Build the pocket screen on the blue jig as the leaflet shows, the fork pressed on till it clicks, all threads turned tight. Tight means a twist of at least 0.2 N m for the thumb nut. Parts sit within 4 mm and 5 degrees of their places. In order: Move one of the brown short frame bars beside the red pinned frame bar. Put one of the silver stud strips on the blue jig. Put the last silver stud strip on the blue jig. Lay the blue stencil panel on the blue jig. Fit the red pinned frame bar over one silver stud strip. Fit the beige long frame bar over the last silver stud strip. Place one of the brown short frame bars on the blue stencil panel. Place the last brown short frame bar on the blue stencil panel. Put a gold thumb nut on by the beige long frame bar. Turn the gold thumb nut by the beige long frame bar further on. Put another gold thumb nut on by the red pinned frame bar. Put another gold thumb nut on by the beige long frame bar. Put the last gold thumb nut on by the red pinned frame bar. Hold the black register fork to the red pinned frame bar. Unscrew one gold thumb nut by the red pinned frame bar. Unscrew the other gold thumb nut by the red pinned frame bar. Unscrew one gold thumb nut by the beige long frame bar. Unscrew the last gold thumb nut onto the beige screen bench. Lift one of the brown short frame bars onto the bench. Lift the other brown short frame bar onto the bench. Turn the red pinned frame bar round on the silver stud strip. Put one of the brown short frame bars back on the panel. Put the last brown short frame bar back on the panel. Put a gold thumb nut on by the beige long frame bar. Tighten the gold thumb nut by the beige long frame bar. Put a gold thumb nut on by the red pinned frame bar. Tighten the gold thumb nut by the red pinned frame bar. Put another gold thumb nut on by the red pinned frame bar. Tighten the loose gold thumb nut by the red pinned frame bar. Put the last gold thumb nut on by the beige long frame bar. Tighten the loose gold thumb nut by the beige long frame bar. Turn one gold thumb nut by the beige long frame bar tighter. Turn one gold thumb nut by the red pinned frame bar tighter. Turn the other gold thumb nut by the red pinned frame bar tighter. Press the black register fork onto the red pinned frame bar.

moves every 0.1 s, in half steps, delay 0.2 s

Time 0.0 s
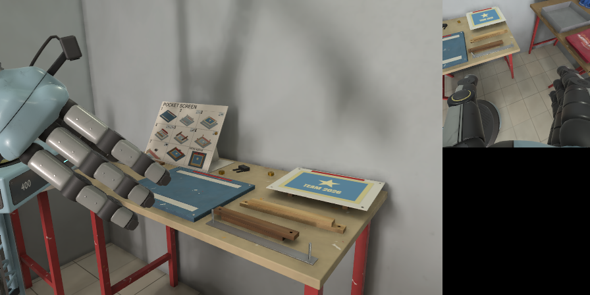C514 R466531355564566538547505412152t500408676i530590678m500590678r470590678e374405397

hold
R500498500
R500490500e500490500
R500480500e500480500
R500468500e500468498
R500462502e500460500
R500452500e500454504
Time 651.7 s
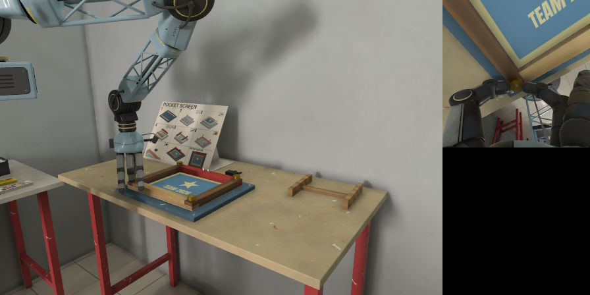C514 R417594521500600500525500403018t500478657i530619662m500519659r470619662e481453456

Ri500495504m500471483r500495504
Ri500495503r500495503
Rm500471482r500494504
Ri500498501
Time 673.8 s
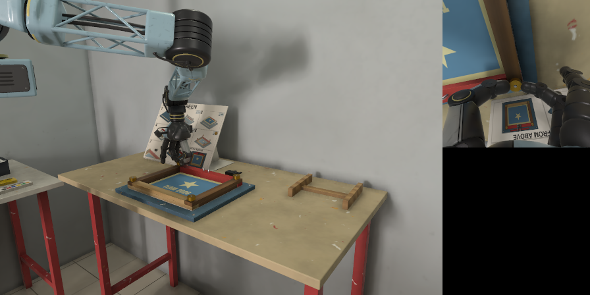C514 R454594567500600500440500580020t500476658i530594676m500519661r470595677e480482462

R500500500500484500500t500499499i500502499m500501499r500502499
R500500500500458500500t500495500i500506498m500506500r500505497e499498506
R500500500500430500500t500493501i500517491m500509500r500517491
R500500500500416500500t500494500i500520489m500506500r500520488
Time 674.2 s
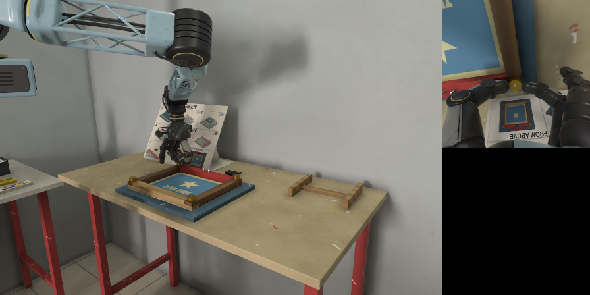C514 R454594567500600500434500575022t500475657i530595675m500520660r470595676e480482462

R500500500500412500500t500498500i500519488r500516490e501480506
R500500498498412500500i500514490r500513490
R500498498500414500500t500501500i500509493r500510492
R500498500500422500500i500505495r500508493e499490506
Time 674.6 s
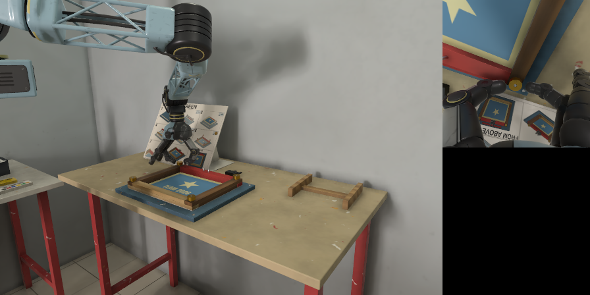C514 R454594567500600500403500525035t500469657i530617664m500527660r470615665e480479464

R498500498500450502500i500503497
Ri500503497
Ri500503497
R500500500
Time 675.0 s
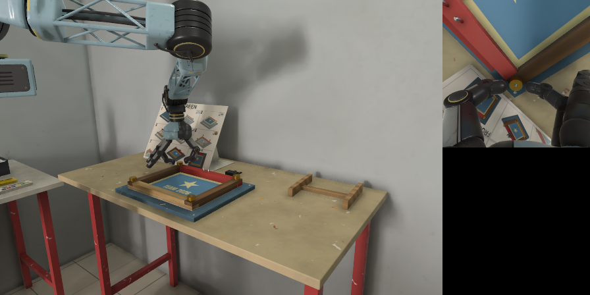C514 R454594567500600500402500480034t500470657i530621661m500527660r470624658e480476465

Ri500504497r500501500
Rt500504501m500496500
Rt500505501m500495500
Rt500505500m500495500
Rt500504500m500495500
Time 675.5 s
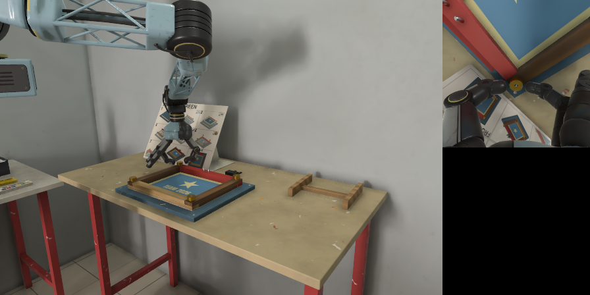C514 R454594567500600500402500481033t500471658i530623659m500527660r470625656e480476465

Rt500503500m500495500
Rt500503500m500495500
Rt500499500m500499500
Rt500506496i500496503m500488494r500497502
Rt500512492i500493506m500478486r500494505
Rt500517490i500493506m500472482r500493506
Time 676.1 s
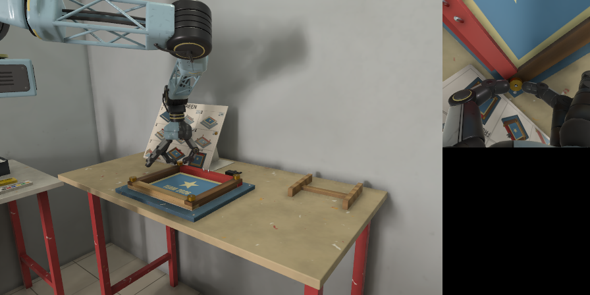C514 R454594567500600500402500481021t500476659i530625657m500520661r470625657e480476465

Ri500492506r500492506
Rt500517491i500492506m500471482r500492506
Ri500492506r500492506
Ri500492505r500492505
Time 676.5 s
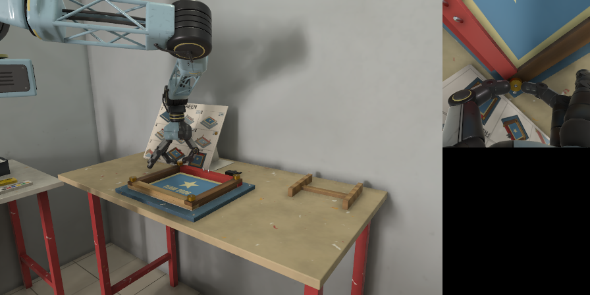C514 R453594567500600500402500481018t500477657i530617663m500519659r470618663e480476465

Ri500492505r500492505
R500500500500504500500i500492505r500492505
R500500500500520498500i500492505r500492505
R500500502500536498500i500493504r500492505
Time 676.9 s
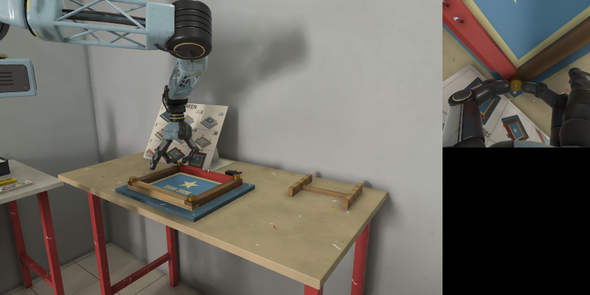C514 R453594567500600500402500481018t500478657i530607670m500519660r470608670e480476465

R500500502500544500500
R500500502500546500500
R500500502500546500500
R500500500500546500500i500498501r500500499e501512492
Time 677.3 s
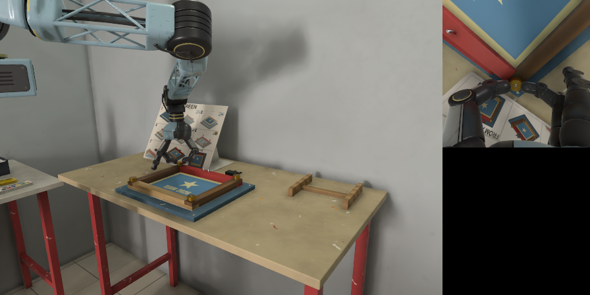C514 R453594567500600500400500501018t500478657i530599675m500519660r470599675e480477465

R500500500500546500500
R500500500500546500500
R500500500500544500500r500497501
R500500500500544500500
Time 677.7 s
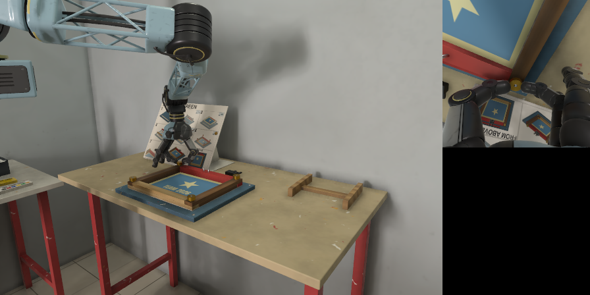C514 R454594567500600500406500533018t500478657i530598675m500518660r470597675e480479464

R500500500500546500500e498516496
R500500500500546500500
R500500500500546500500
R498500500500542498500
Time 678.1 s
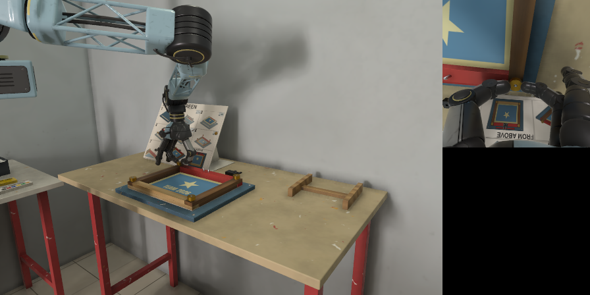C514 R454594567500600500421500561018t500478657i530597676m500518660r470595676e480480463

R498500502500526498500
hold
hold
Rm500473482
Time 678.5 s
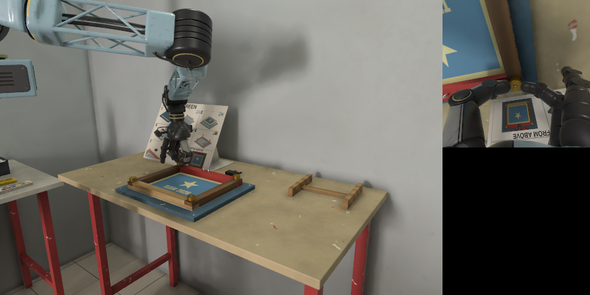C514 R454594567500600500441501581017t500477657i530597676m500518660r470595676e480482463

Rt500508496m500486493
R500500500500498502500t500499500m500499500
R500502500500496502500m500501500
R498502500500496500500t500499500
R498502500500492500500t500499500m500501500
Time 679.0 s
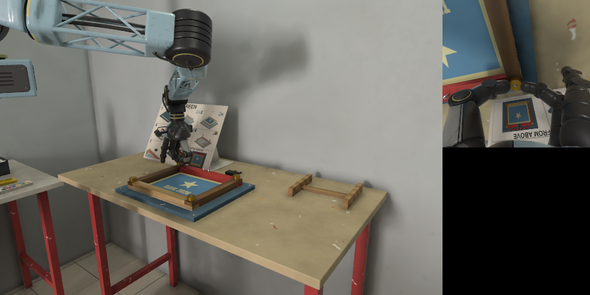C514 R454593567500600500441500580019t500477657i530597676m500519661r470595676e480482463

R500500500500482500500t500498500m500501500
R500500500500456500500t500495500i500503498m500506500r500504498
R500500500500430500500t500492501i500515491m500509499r500515492e502488502
R500500500500416500500i500517490r500520489
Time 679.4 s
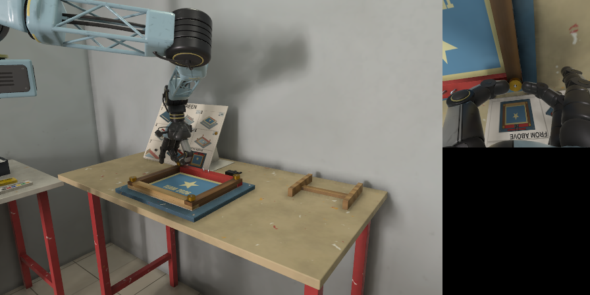C514 R454594567500600500433500575022t500475657i530597676m500520661r470595676e480482463

R500500500500414502500t500498501i500518488m500503500r500520488
R500498500500414502500t500501500i500514489r500515489
R500500500500414500500i500511491r500510492e499490506
R500500500502420500500r500506494
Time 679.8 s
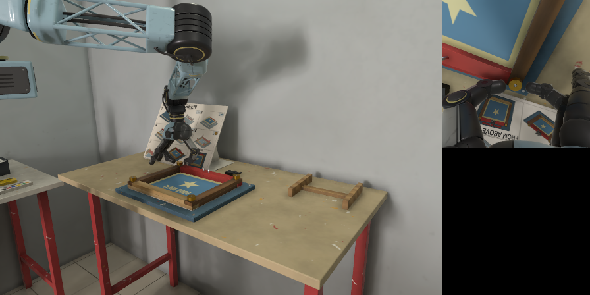C514 R454594567500600500403500526036t500469658i530615665m500528660r470616664e480478464

R500500500500450500500r500504496
hold
R498500500500498500500i500501499
hold
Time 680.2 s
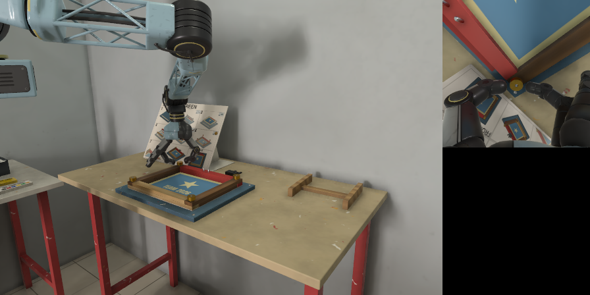C514 R454594567500600500402500480034t500470658i530624658m500527660r470623658e480476465

R500500498
Rt500504500m500496500
Rt500505500m500495500
Rm500495500
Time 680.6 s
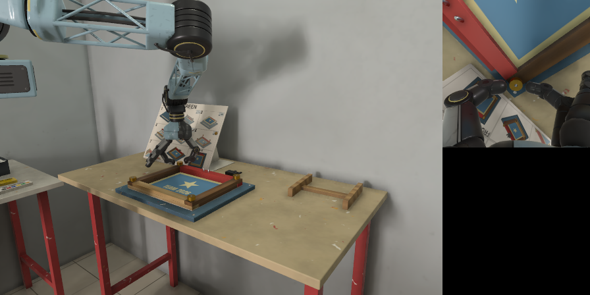C514 R454594567500600500402500480034t500470658i530625657m500527660r470624657e480476465

Rt500504500m500495500
Rm500495500
Rt500503500m500499500
Rt500499499m500499499
Rt500506496i500496504m500488493r500497503
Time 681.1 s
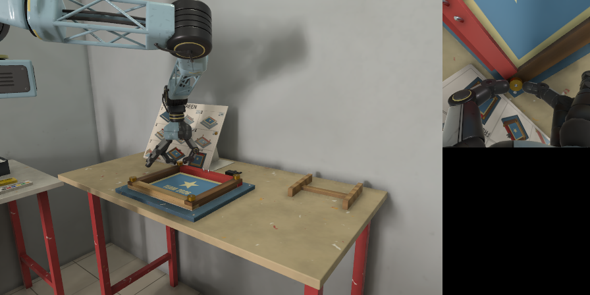C514 R453594567500600500402500481022t500476658i530625657m500521661r470624657e480476465

Rt500512493i500493506m500477487r500495505
Rt500516491i500493506m500471482r500493506
Ri500492506m500474484r500492506
Rt500517491i500492506m500472483r500492506
Ri500492506r500492506
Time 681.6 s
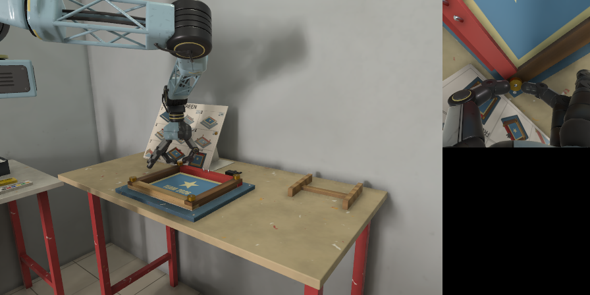C514 R453594567500600500402500480019t500477657i530618662m500519659r470619662e480476465

Ri500492505r500492505
Ri500492505r500492505
R500500500500504500500i500492505r500492505
R500502498500520500500i500492505r500492505
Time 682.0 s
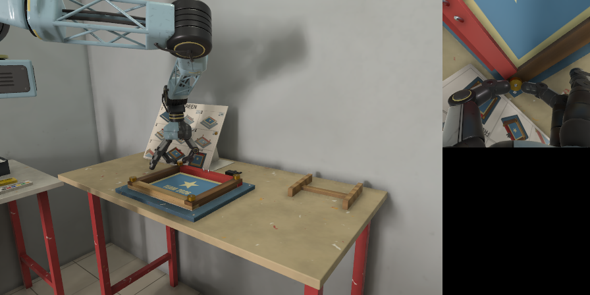C514 R453594567500600500402500480018t500477657i530609669m500519659r470609669e480476465

R500502498500536500500i500493504r500492505
R500502498500546500500
R500502498500548500500
R500502498500548502500e501514490
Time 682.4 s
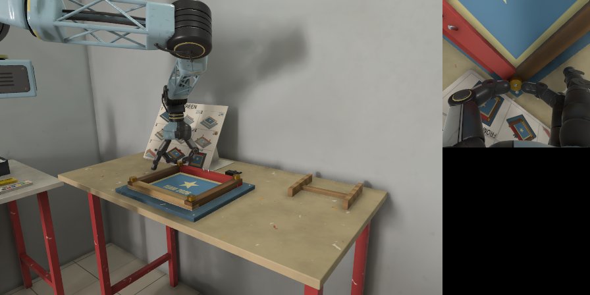C514 R453594567501600500400501497018t500477657i530600674m500519659r470600674e480476465

R500502498500546502500t500517490i500498501
R500502498500546500500
R498502498500548500500
R498502498500548500500e499518492
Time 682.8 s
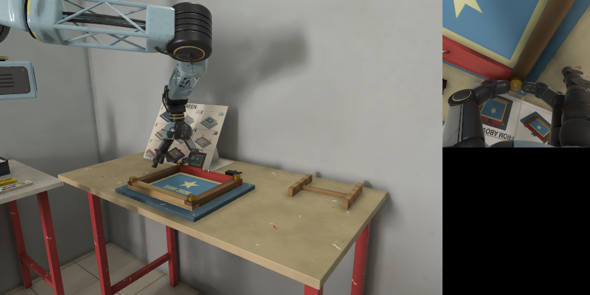C514 R454594567500600500404500528018t500477657i530598675m500519660r470598675e480478464

R498502498500548500500
R498502498502548500500
R498502498502544500500
R498502498500534500500
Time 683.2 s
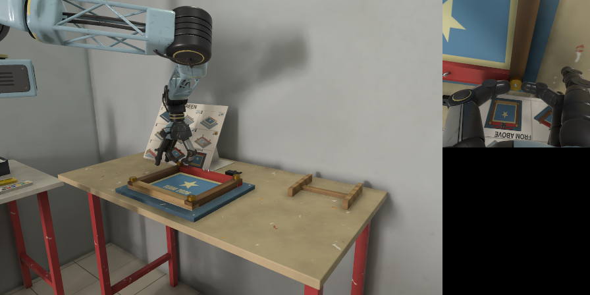C514 R454594567500600500418501558018t500477657i530597676m500519659r470598675e480480464

R498502498500524500500
R498502498500518500500
R500500500500496500500
hold
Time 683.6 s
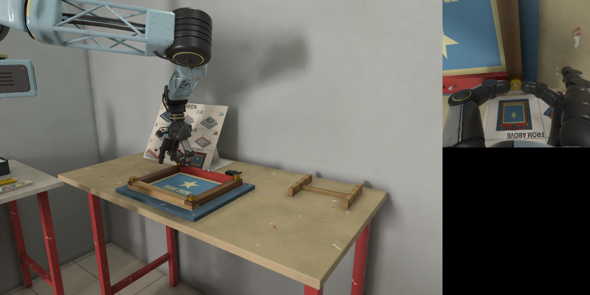C514 R454594567500600500432500573018t500477657i530597676m500519660r470598675e480481463

hold
hold
hold
R496502500500506500500
R496502498502510500500
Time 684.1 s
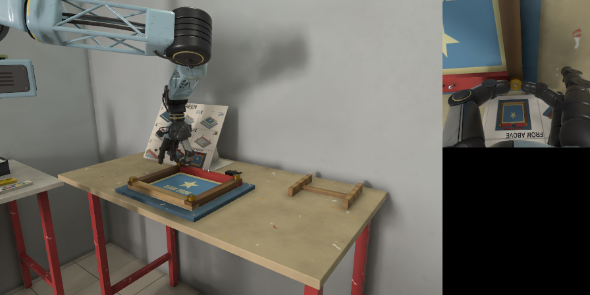C514 R454593567500600500430501571018t500477657i530597676m500519660r470598675e480481463

R496502498502512500500
R496502500500512500500
R496504500500510500500
hold
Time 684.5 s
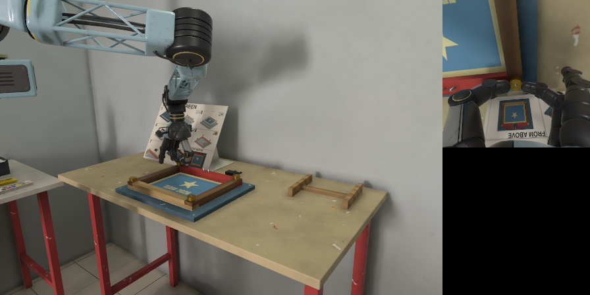C514 R454593567500600500433500575018t500477657i530597676m500519660r470598675e480481462

hold
R500500500500500500500
hold
hold
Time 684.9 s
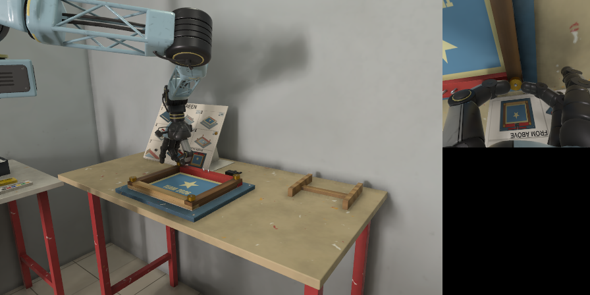C514 R454593567500600500436500577018t500477657i530597676m500519660r470598675e480481463

hold
Rt500515492m500475486
Rt500506497m500489495
Rt500499500m500499500
Rm500501500
Rt500499500
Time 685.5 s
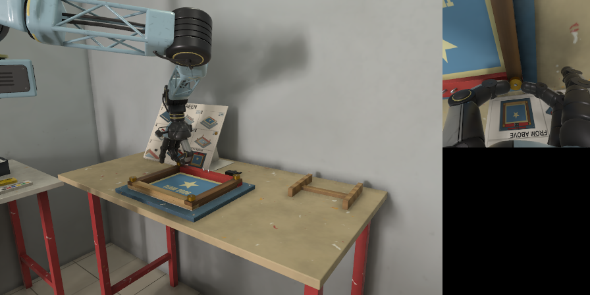C514 R454593567500600500436500577018t500477657i530597676m500519660r470598675e480481463

Rt500499500m500501500
Rt500497500m500503500
Rt500493501i500506497m500507500r500506497
Rt500492501i500515491m500509500r500515491
Rt500495501i500516490m500505500r500519487
Rt500499500i500515490r500517488
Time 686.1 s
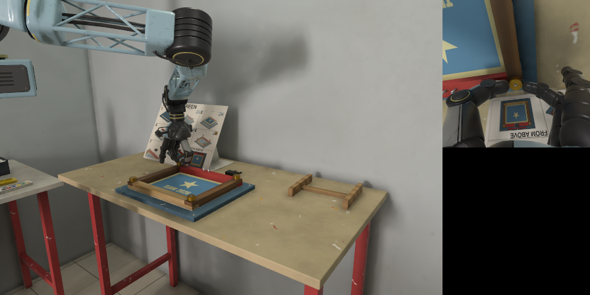C514 R454594567500600500436500577025t500474657i530598675m500522660r470599675e480481463

Rt500501500i500514489r500512491
Ri500511491r500508493
Rr500505496
Ri500504497
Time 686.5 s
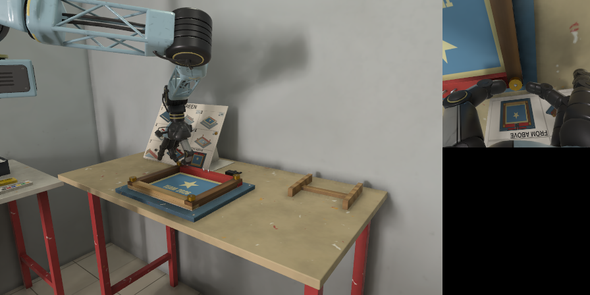C514 R454594567500600500436500577035t500470658i530617664m500528660r470620661e480481463

Rr500505496
hold
Rr500502498
R500492498
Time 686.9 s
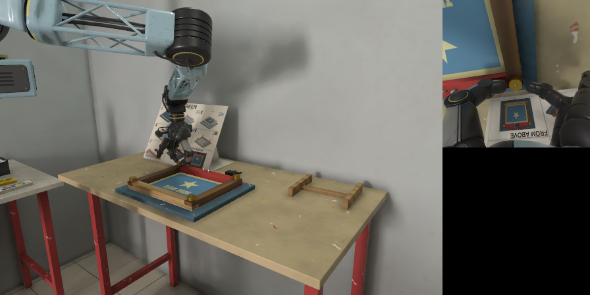C514 R454594567500600500436500577034t500470658i530625657m500528660r470623659e480481463

R500476498
R505460493500490502500
R516456484500468502500
R527462475498446500500
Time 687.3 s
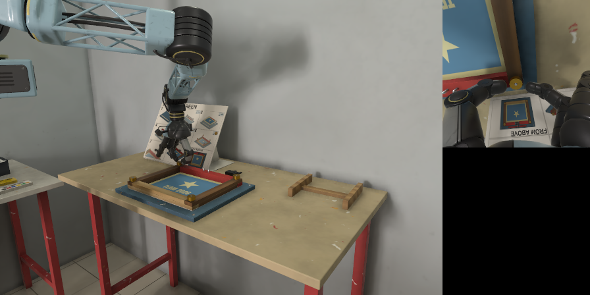C514 R454592567501600500436500577034t500470658i530625657m500528660r470625657e480480462

R534476472498432500500e505476472
R536490472498428500500
R536498472500428502500
R536500472500428500500
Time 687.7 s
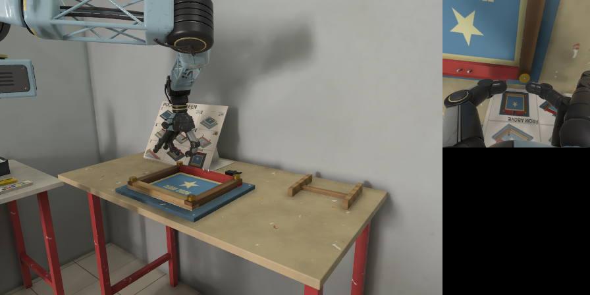C514 R458584563501600500415500552034t500470658i530625657m500528660r470625657e482473457

R531500475500428500500e503490476
R529500477500428500500
R529500477498428500500
R527498477498428500500
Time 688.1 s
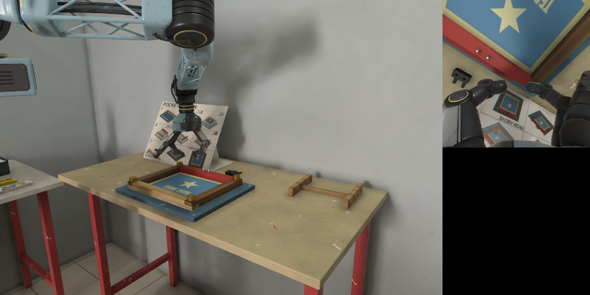C514 R465584557500600500400500503034t500470658i530625657m500528660r470625657e482470452

R525500479500428500500e502490480
R525500479500428500500e503494476
R527500477500428500500e503494478
R527496479500428500500e502490482
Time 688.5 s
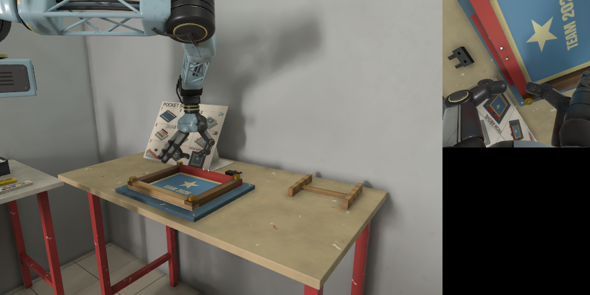C514 R471584553501600500411500454034t500470658i530625657m500528660r470625657e483467448

R524500481500428502500e502496482
R524500481500428500500e500492480
R524500481500428500500e500494482
R522500480500428500500e500490484
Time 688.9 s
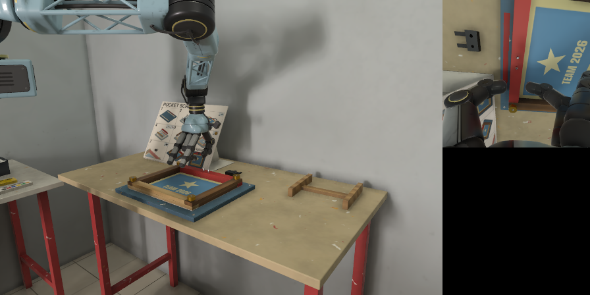C514 R476584549500600500446500416034t500470658i530625657m500528660r470625657e483466444

R522500480500428500500e500494484
R524500481500428500500e500492486
R525500479500428500500e500494486
R525500479498428500500e500496486
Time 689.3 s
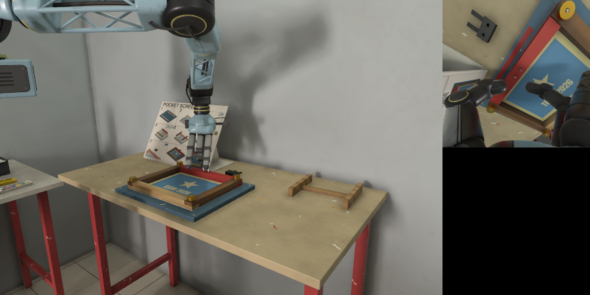C514 R482584544501600501501501400034t500470658i530625657m500528660r470625657e483464439

R524498481500428500500e500500484
R522500480500428500500e498498484
R524500481500428500500e500496482
R522502480500428500500e498500482
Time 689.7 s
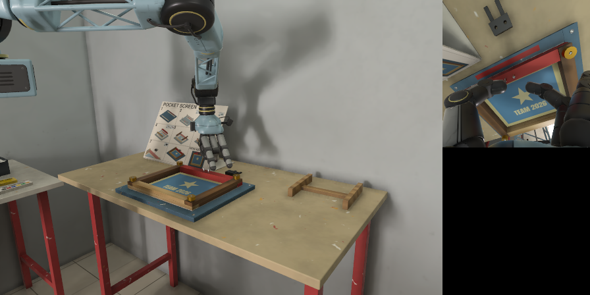C514 R486584541501600500544500410034t500470658i530625657m500528660r470625657e483464437

R526496481500428500500e498492480
R523502478500428502500e500502484
R526494481500428500500e498494480
R527500479500428500500e498496482
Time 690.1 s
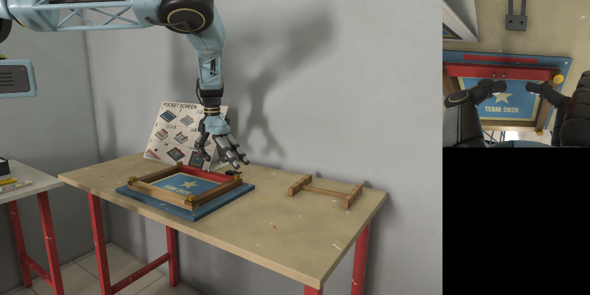C514 R491584537501600501583500444034t500470658i530625657m500528660r470625657e483463433

R525504477500428500500e498502482
R529496479500428500500e498496482
R527500477498428500500e498500482
R529502475498428500500
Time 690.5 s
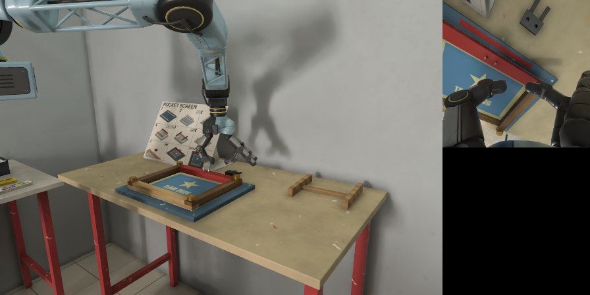C514 R496584533500600501600500492034t500470658i530625657m500528660r470625657e482463429

R529500475500430502500
R529502475500432502500
R529504475500436500500
R529510477500440500500
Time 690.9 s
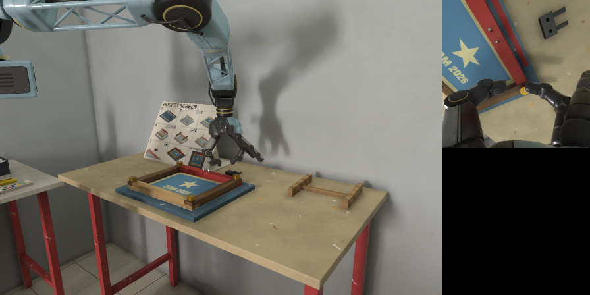C514 R502584528500600500591500541034t500470658i530625657m500528660r470625657e482463426

R525516479500446500500
R520522482500452500500e499522490
R516526488500460500500
R509530493500468500500
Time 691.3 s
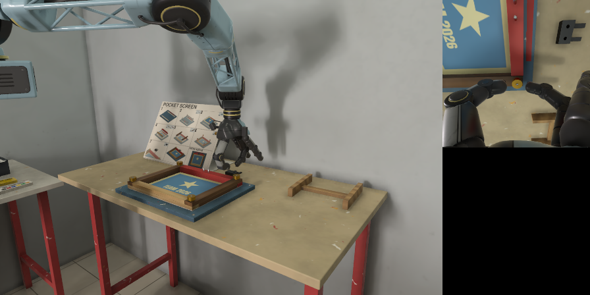C514 R508586523499600500565500576034t500470658i530625657m500528660r470625657e482464423

R504534496500480498500
R502530498500490498500
R500518500500496500500
hold
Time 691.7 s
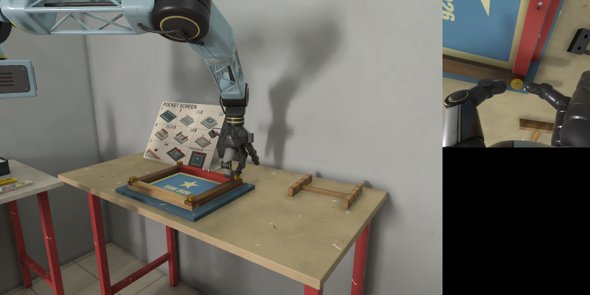C514 R510592521499600500546500589034t500470658i530625657m500528660r470625657e482469423

hold
hold
Rt500501500m500499500
Rt500504500m500495500
Rt500505500
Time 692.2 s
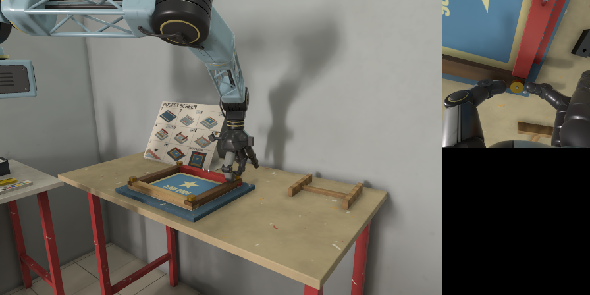C514 R510594521499600500544500590034t500470658i530625657m500527660r470625657e482470423

Rm500495500
Rt500503500m500499500
Rt500503500
Rt500503500
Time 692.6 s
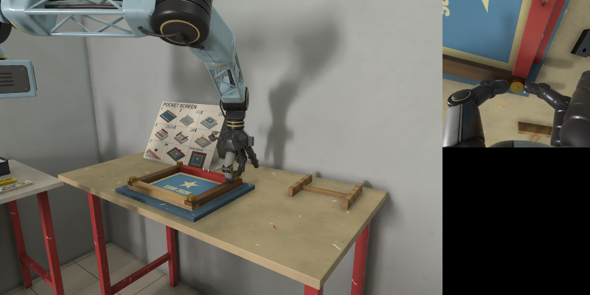C514 R510594521499600500544500590026t500475658i530625657m500524660r470625657e482470423

Rt500503500
Rt500504500
hold
Rt500503497i500499501m500491496r500498502
Rt500509494i500496504m500480490r500494506
R500500500t500516489i500492507m500471482r500493506
Ri500491507m500472483r500491507
